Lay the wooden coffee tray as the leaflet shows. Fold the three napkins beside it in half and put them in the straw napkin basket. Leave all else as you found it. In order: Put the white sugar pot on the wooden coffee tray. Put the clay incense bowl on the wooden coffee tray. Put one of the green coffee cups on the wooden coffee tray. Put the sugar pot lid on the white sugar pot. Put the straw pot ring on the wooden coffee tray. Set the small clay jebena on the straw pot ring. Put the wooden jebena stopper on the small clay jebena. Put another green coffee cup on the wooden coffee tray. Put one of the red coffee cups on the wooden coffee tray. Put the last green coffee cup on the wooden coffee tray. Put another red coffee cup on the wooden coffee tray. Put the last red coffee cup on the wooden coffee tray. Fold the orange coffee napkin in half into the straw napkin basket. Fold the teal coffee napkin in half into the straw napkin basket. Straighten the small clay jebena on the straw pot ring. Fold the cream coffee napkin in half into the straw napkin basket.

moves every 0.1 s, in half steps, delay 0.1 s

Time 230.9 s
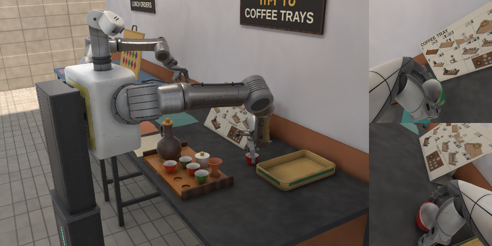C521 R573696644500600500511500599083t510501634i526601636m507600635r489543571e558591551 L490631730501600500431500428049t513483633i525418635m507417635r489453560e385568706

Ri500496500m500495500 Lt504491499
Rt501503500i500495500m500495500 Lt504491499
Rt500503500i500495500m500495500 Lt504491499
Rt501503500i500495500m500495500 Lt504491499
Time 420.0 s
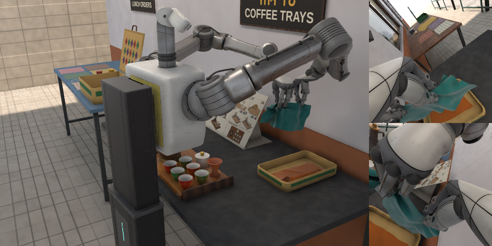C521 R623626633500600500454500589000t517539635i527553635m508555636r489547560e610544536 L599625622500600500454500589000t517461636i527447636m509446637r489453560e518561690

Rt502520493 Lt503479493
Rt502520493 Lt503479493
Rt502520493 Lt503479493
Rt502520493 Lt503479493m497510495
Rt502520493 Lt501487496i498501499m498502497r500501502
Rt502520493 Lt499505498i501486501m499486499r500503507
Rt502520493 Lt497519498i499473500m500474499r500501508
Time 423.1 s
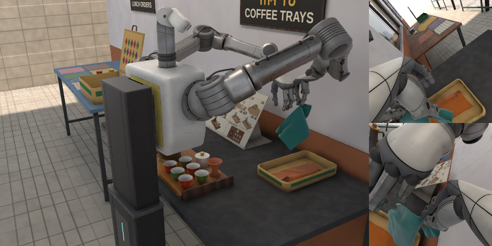C521 R623626633500600500454500589000t517539635i527553635m508555636r489547560e610544536 L599625622500600500454500589048t513482634i526418635m507417635r489456571e518561689

Rt502520493
Rt502520493
Rt502520493
Rt502520493
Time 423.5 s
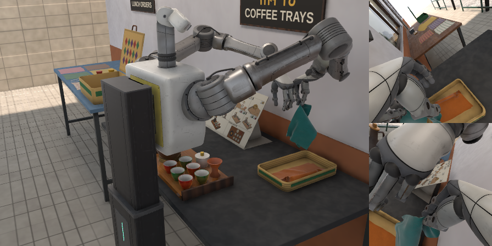C521 R623626633500600500454500589000t517539635i527553635m508555636r489547560e610544536 L599625622500600500454500589048t513482634i526418635m507417635r489456571e518561689

Rt502520493
Rt502520493
Rt502520493
Rt502520493
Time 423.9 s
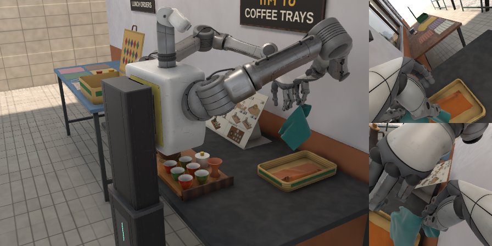C521 R623626633500600500454500589000t517539635i527553635m508555636r489547560e610544536 L599625622500600500454500589048t513482634i526418635m507417635r489456571e518561689

Rt502520493
Rt502520493
Rt502520493
Rt502520493
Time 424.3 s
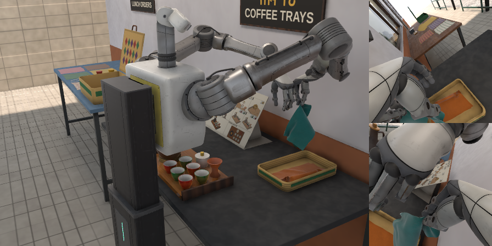C521 R623626633500600500454500589000t517539635i527553635m508555636r489547560e610544536 L599625622500600500454500589048t513482634i526418635m507417635r489456571e518561689

Rt502520493
Rt502520493
Rt502520493
Rt502520493
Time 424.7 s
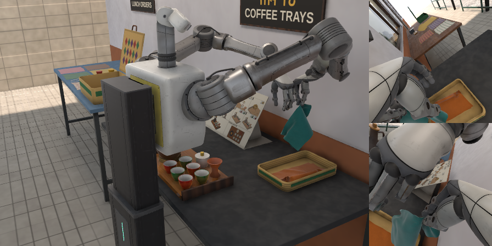C521 R623626633500600500454500589000t517539635i527553635m508555636r489547560e610544536 L599625622500600500454500589048t513482634i526418635m507417635r489456571e518561689

Rt502520493
Rt502520493
Rt502520493
Rt502520493
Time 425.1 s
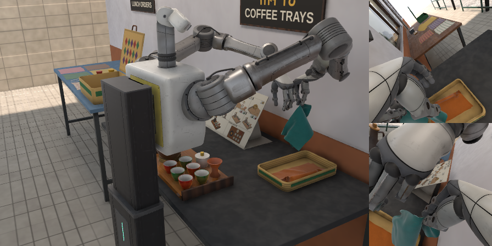C521 R623626633500600500454500589000t517539635i527553635m508555636r489547560e610544536 L599625622500600500454500589048t513482634i526418635m507417635r489456571e518561689

Rt502520493
Rt502520493
Rt502520493
Rt502520493
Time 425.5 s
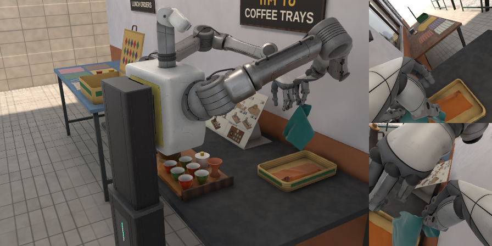C521 R623626633500600500454500589000t517539635i527553635m508555636r489547560e610544536 L599625622500600500454500589048t513482634i526418635m507417635r489456571e518561689

Rt502520493
Rt502520493
Rt502520493
Rt502520493
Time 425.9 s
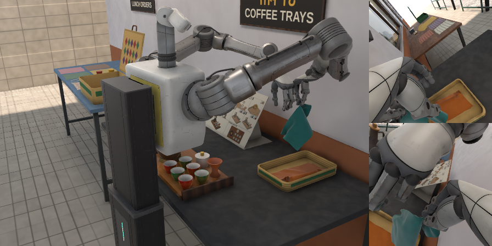C521 R623626633500600500454500589000t517539635i527553635m508555636r489547560e610544536 L599625622500600500454500589048t513482634i526418635m507417635r489456571e518561689

Rt502520493
Rt502520493
Rt502520493
Rt502520493
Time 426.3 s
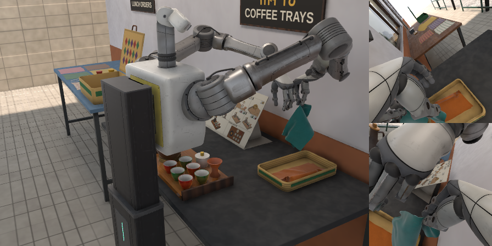C521 R623626633500600500454500589000t517539635i527553635m508555636r489547560e610544536 L599625622500600500454500589048t513482634i526418635m507417635r489456571e518561689

Rt502520493
Rt502520493
Rt502520493
Rt502520493 Li500499500m500499500
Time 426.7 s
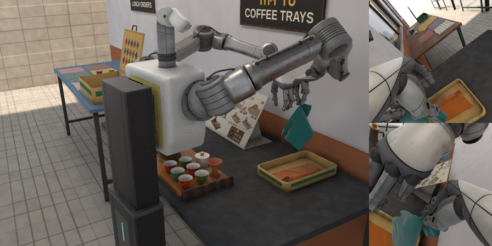C521 R623626633500600500454500589000t517539635i527553635m508555636r489547560e610544536 L599625622500600500454500589048t513482634i526418635m507417635r489456571e518561689

Rt502520493 L489500497503500495500t499504500i500495500m500496500
Rt502520493 L475502494505500490500t499505500i500494500m500494500e487502511
Rt502520493 L459506491508500485500e474492517
Rt502520493 L447508488508500480500
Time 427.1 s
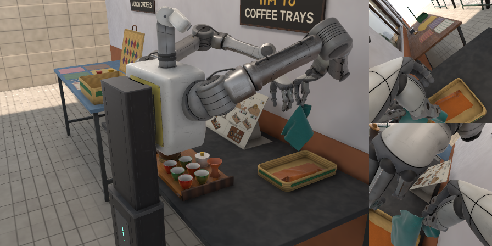C521 R623626633500600500454500589000t517539635i527553635m508555636r489547560e610544536 L597626621503600502454499589055t513484634i526413635m507414635r489456571e516560691

Rt502520493 L440512484511500477500
Rt502520493 L438520485514500474500
Rt502520493 L442528486514500472500
Rt502520493 L451534485513502475500
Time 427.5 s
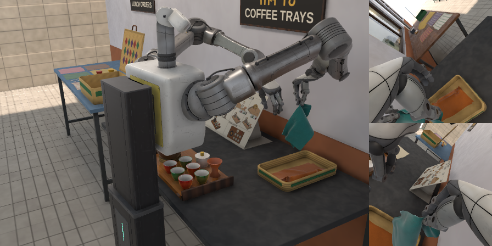C521 R622626633500600500454500589000t517539635i527553635m508555636r489547560e610544536 L586629619520597511454500589059t513486634i526412635m507411635r489456571e509551693

Rt502520493 L453538478511506484500e505498496
Rt502520493 L470532485510504486500e497602547
Rt502520493 L487528492508502485500e488688576
Rt502520493 L491524503507498483500e481728561
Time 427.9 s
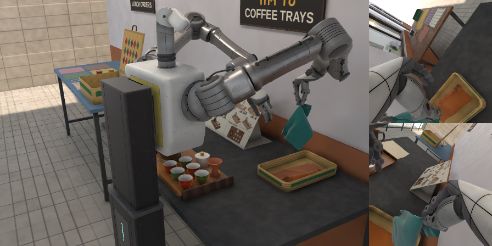C521 R623626633500600500454500589000t517539635i527553635m508555636r489547560e610544536 L578636615534592517456499590059t513486634i526412635m507411635r489456571e507551694

Rt502520493e502508506 L484530508508496480500e474696536
Rt502520493 L475542502513496475500e472664516
Rt502520493 L474548492516500472500e475636500
Rt502520493 L477552489516500472500e474624492
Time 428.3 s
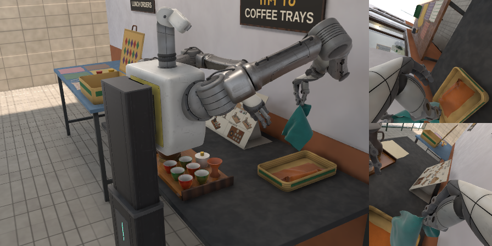C521 R623626634500600500454500589000t517539635i527553635m508555636r489547560e610544536 L576643617547585523455500589059t512486634i526411635m507411635r489456571e502591703

Rt502520493 L484554491516500472500e472614486
Rt502520493 L494554494516500472500e466612482
Rt502520493 L500554494516500472500e461610477
Rt502520493 L506554494516502472500e454610469
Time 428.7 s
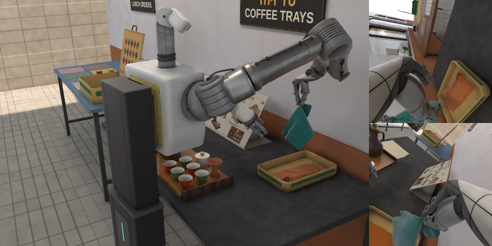C521 R623626633500600500454500589000t517539635i527553635m508555636r489547560e610544536 L574653616562571532454500589059t512486634i526411635m507411635r489456571e496616700

Rt502520493 L508550493514502474500e449602468
Rt502520493 L508542491512502479500e427628446
Rt502520493 L506532494509502482500e411642424
Rt502520493 L504526499508500487500e416626419
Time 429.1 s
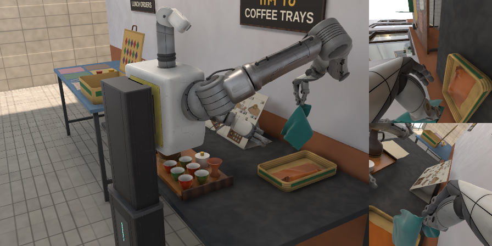C521 R623626633500600500454500589000t517539635i527553635m508555636r489547560e610544536 L576663616574556538454500589059t512486634i526411635m507411635r489456571e484641692

Rt502520493 L502516499506500492500e444578441
Rt502520493 Le476532472
Rt502520493
Rt502520493
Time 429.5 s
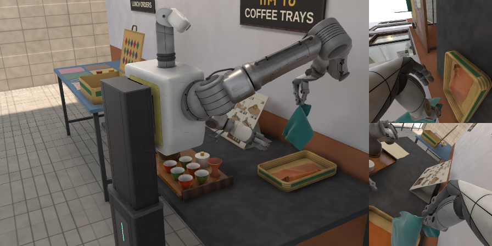C521 R622626633500600500454500589000t517539635i527553635m508555636r489547560e610544536 L577666616577550540454500589059t512486634i526411635m507411635r489456571e472659680

Rt502520493
Rt502520493
Rt502520493
Rt502520493
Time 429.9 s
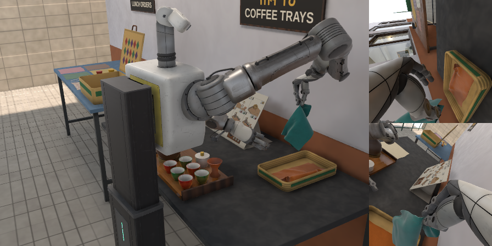C521 R623626633500600500454500589000t517539635i527553635m508555636r489547560e611544536 L578666616577550540454500589059t512486634i526411635m507411635r489456571e472659680

Rt502520493
Rt502520493
Rt502520493
Rt502520493
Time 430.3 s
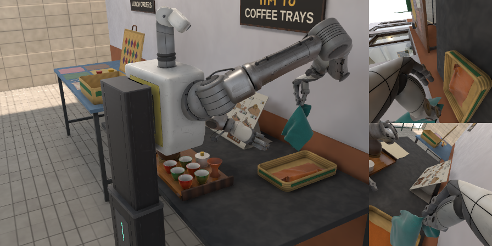C521 R623626633500600500454500589000t517539635i527553635m508555636r489547560e610544536 L578666616577550540454500589059t512486634i526411635m507411635r489456571e472659680

Rt502520493
Rt502520493
Rt502520493
Rt502520493
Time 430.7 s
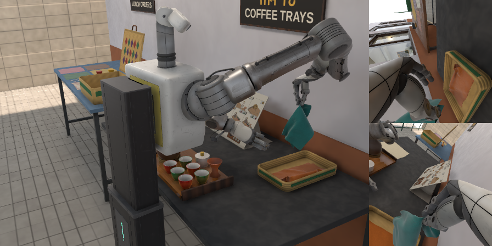C521 R623626633500600500454500589000t517539635i527553635m508555636r489547560e610544536 L578666616577550540454500589059t512486634i526411635m507411635r489456571e472659680

Rt502520493
Rt502520493
Rt502520493
Rt502520493
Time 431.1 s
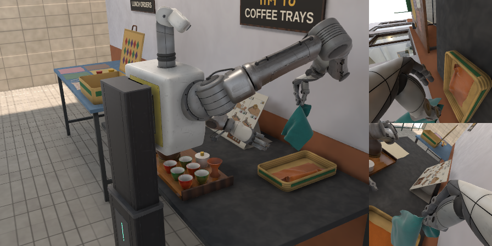C521 R623626633500600500454500589000t517539635i527553635m508555636r489547560e610544536 L578666616577550540454500589059t512486634i526411635m507411635r489456571e472659680

Rt502520493
Rt502520493
Rt502520493
R494492500500496500500t502520493
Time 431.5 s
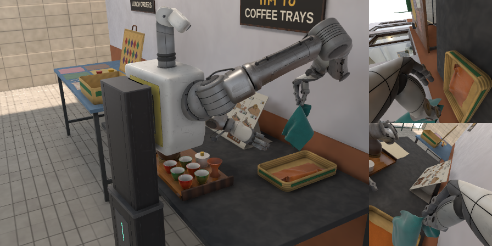C521 R623626633500600500454500589000t517539635i527553635m508555636r489547560e610544536 L578666616577550540454500589059t512486634i526411635m507411635r489456571e472659680

R490482501500492500500t502520493
R485472505500486500500t502520493
R479464507500482500500t502520493
R475456508500476500500t502520493
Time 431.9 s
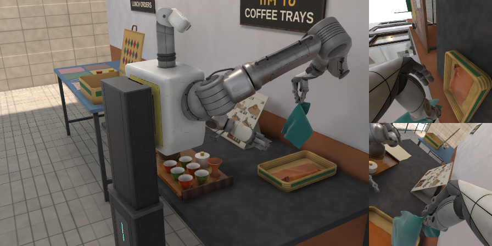C521 R621623634500600500449500586000t517539635i527553635m508555636r489547560e610543537 L578666616577550540454500589059t512486634i526411635m507411635r489456571e472659680

R471450508500474500500t502520493
R470448510500472500500t502520493
R472448510500472500500t502520493
R472450510500472500500t502520493
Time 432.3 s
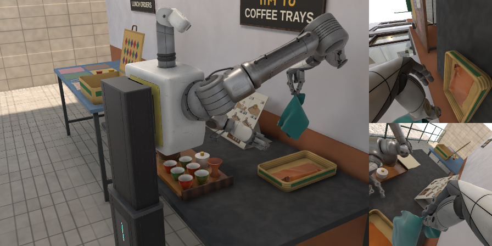C521 R616613636500600500434500575000t517539635i527553635m508555636r489547560e608541540 L578666616577550540454500589059t512486634i526411635m507411635r489456571e472659680

R470450510498474501500t502520493
R473456509498476501500t502520493
R477460508500480500500t502520494
R482470504500484500500t502520494
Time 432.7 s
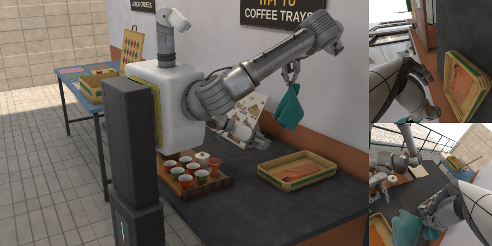C521 R610603638500600500421500561000t517539635i527553635m508554636r489547560e605538545 L578666616577550540454500589059t512486634i526411635m507411635r489456571e472659680

R488478502500490500500t502520494
R492488501500494500500t502520493
Rt502520493
Rt502520493
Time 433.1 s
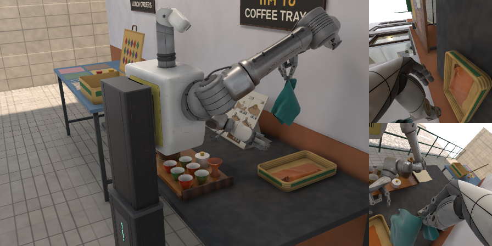C521 R608599639500600500416500554000t517540636i527553635m508554636r489547560e604537548 L578666616577550540454500589059t512486634i526411635m507411635r489456571e472659680

Rt502520493
Rt502520493
Rt502520493
Rt502520493
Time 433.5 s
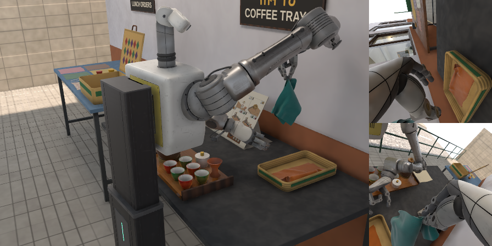C521 R608599639500600500416500554000t517540636i527553635m508554636r489547560e604537548 L578666616577550540454500589059t512486634i526411635m507411635r489456571e472659680

R499500496t502520493
Rt502520493
Rt502520493
Rt502520493
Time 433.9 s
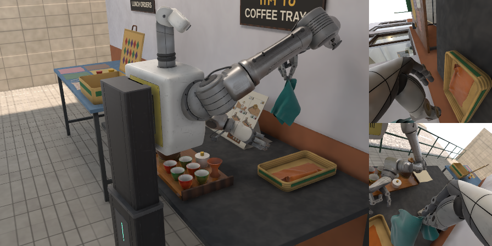C521 R608599639500600500416500554000t517540636i527553635m508554636r489547560e604537547 L578666616577550540454500589059t512486634i526411635m507411635r489456571e472659680

Rt502520493
Rt502520493
Rt502520493
Rt502520493
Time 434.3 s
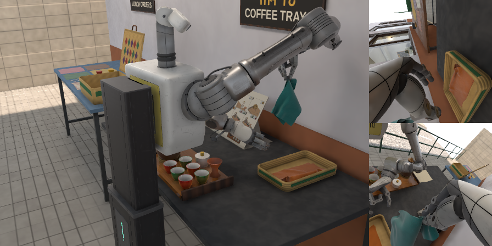C521 R608599639500600500416500554000t517540636i527553635m508554636r489547560e604537547 L578666616577550540454500589059t512486634i526411635m507411635r489456571e472659680

Rt502520493
Rt502520493
Rt502520493
Rt502520493
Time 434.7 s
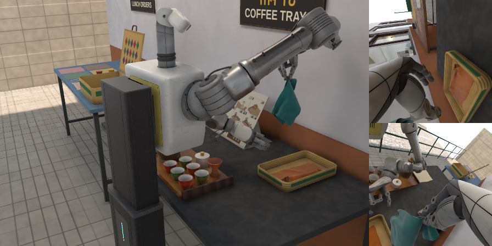C521 R608599639500600500416500554000t517540636i527553635m508554636r489547560e604537547 L578666616577550540454500589059t512486634i526411635m507411635r489456571e472659680

R497498499t502520493
R497490499t502520493e497492509 L497490497e501490502
R497476499t502520493e497480509 L497478497e501476502
R497468497t502520493e499474509 L499470498e501468502
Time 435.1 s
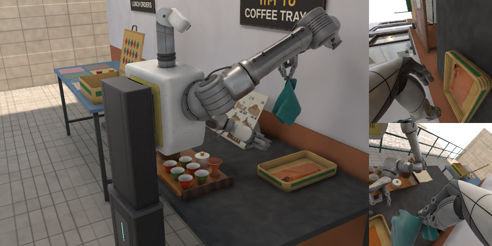C521 R608598639500600500416500554000t517540636i527553635m508554636r489547560e604536548 L577666616577550540454500589059t512486634i526411635m507411635r489456571e472658680

R497476497t502520493e501482508 L499476498e501474502
Rt502520493
Rt502520493
Rt502520493
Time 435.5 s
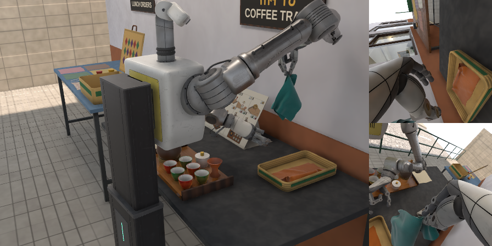C521 R608594639500600500416500554000t517540636i527553635m508554636r489547560e604531548 L577661616577550540454500589059t512486634i526411635m507411635r489456571e472654680

Rt502520493
Rt502520493
Rt502520493
Rt502520493
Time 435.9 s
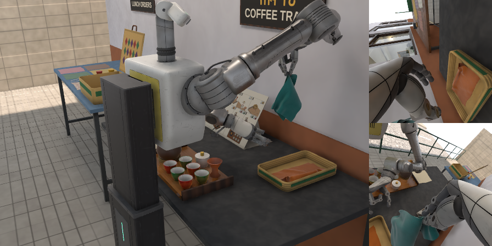C521 R608594639500600500416500554000t517540636i527553635m508554636r489547560e604531548 L578661616577550540454500589059t512486634i526411635m507411635r489456571e472654680

Rt502520493 L497500499
Rt502520493
Rt502520493
Rt502520493
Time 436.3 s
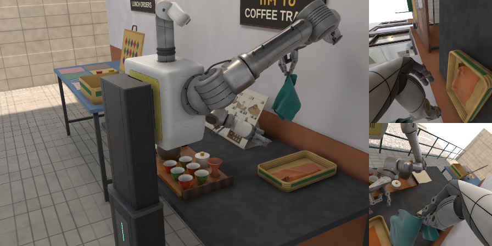C521 R608594639500600500416500554000t517540636i527553635m508554636r489547560e604531548 L577661616577550540454500589059t512486634i526411635m507411635r489456571e472654680

Rt502520493
Rt502520493
Rt502520493
Rt502520493
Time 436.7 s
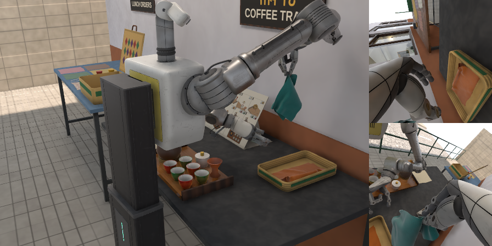C521 R608594639500600500416500554000t517540636i527553635m508554636r489547560e604531548 L577661616577550540454500589059t512486634i526411635m507411635r489456571e472654680

Rt502520493
Rt502520493
Rt502520493
Rt502520493
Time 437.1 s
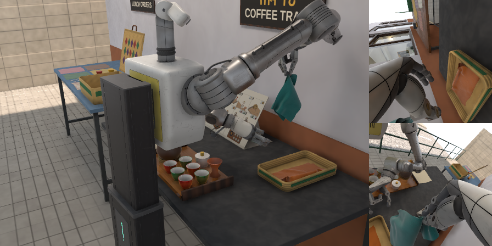C521 R608594639500600500416500554000t517540636i527553635m508554636r489547560e604531548 L577661616577550540454500589059t512486634i526411635m507411635r489456571e472654680

R497490499t502520493e501500508 L499492498e503490501
R497478499t502520493e501486508 L499478498e503478501
R497464497t502520493e500472506 L497462499e501462502
R497450497t502520493e500462506 L497450499e503454503
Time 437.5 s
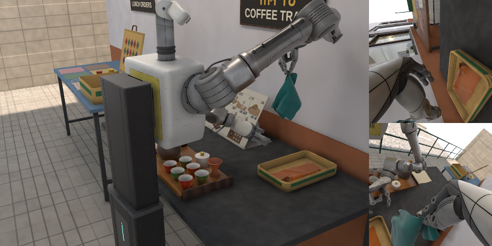C521 R608592639500600500416500554000t517540636i527553635m508554636r489547560e604530548 L578659616577550540454500589059t512486634i526411635m507411635r489456571e472652680

R497444497t502520493e500460506 L497446499e506452504
R497450499t502520493e501462508 L499450498e505454503
R497454499t502520493e501464508 L499454498e503454501
R497456499t502520493e501462508 L499454498e503454501
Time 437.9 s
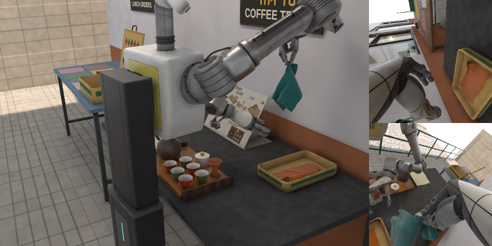C521 R608581639500600500416500554000t517540636i527553635m508554636r489547560e603520548 L577649616577550540454500589059t512486634i526411635m507411635r489456571e473643680

R497456499t502520493e501462508 L497454499e501454502
R497456497t502520493e501464508 L497456497e501454502
R497456497t502520493e503464508 L497458499e501454502
R499460496t502520493e503466508 L499460498e499456503
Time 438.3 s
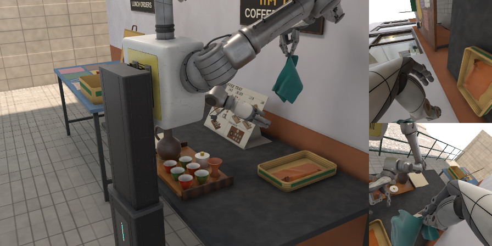C521 R608572639500600500416500554000t517540636i527553635m508554636r489547560e603511548 L577640616577550540454500589059t512486634i526411635m507411635r489456571e473633680

R499472498t502520493e504470507 L499472498e496460501
R497486499t502520493
Rt502520493 L497496499
Rt502520493 L497498499
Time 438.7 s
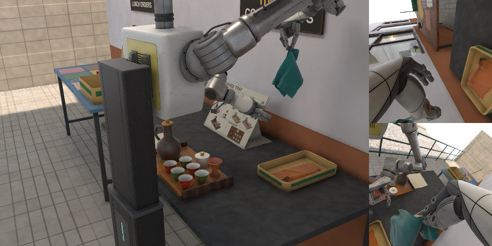C521 R608566639500600500416500554000t517540636i527553635m508554636r489547560e604504548 L578634616577550540454500589059t512486634i526411635m507411635r489456571e472626680

Rt502520493
Rt502520493
Rt502520493
Rt502520493
Rt502520493
